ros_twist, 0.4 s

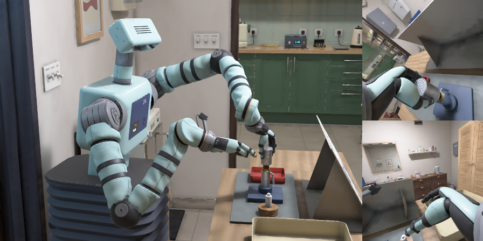R 501 -168 233, 48 68 -56, 86 -50 12, 42, tips 13 1 106, 13 75 105, 5 37 62. L 544 53 166, 0 0 -100, -50 -87 0, 28, tips 12 -19 105, 18 -60 105, 3 -58 105. Camera 726 -1706 729, -26 93 -24, 96 26 -1

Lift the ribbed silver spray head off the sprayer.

right_twist: {linear: {x: 0.057, y: 0.193, z: -0.011}, angular: {x: -0.08, y: 0.15, z: 0.68}}
right_gripper: {position: 0.029}
right_thumb: {thumb_x: 0.000, thumb_y: 0.015, thumb_z: -0.001}
right_index: {index_x: 0.000, index_y: -0.015, index_z: 0.000}
right_middle: {middle_x: 0.000, middle_y: 0.000, middle_z: 0.000}
left_twist: {linear: {x: -0.002, y: 0.053, z: 0.123}, angular: {x: 0.00, y: 0.00, z: -0.07}}
left_gripper: {position: 0.013}
left_thumb: {thumb_x: 0.000, thumb_y: 0.000, thumb_z: 0.000}
left_index: {index_x: 0.000, index_y: 0.000, index_z: 0.000}
left_middle: {middle_x: 0.000, middle_y: 0.000, middle_z: 0.000}
